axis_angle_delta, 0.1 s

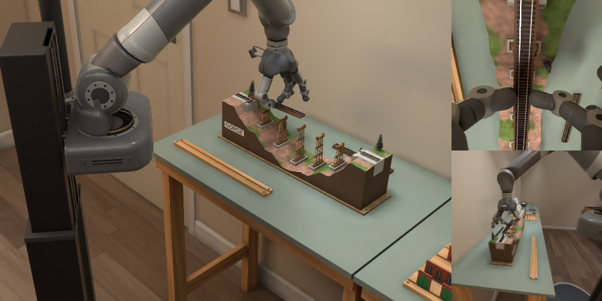R 538 274 170, 5 -1 -100, 80 60 3, 14, tips 0 -25 158, 30 95 176, 0 13 160, -30 94 176. Base. Camera 170 -1390 1048, 11 84 -52, 99 -12 1

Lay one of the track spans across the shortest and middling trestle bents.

position: 0.0 -0.1 -0.8; rotation: 0.29 -0.92 0.27 0.2; gripper: 0.0; thumb: 0.0 0.5 -0.2; index: 0.0 0.0 0.0; middle: 0.0 -0.7 -0.4; ring: 0.0 0.0 0.0
base: 0.0 0.0 0.0
